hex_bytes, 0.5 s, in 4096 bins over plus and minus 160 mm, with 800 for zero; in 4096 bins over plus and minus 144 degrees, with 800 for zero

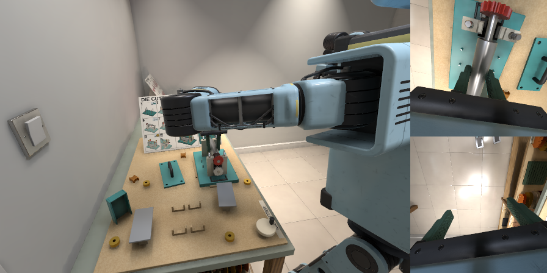R 543 214 888, 0 100 0, -92 0 -39, 110. L 23 407 726, 0 100 0, -99 0 -16, 31. Base. Camera 1359, -1 43 90, 100 3 0

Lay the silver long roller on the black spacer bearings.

8008008008008008000007FE805887800800800D3C800800800
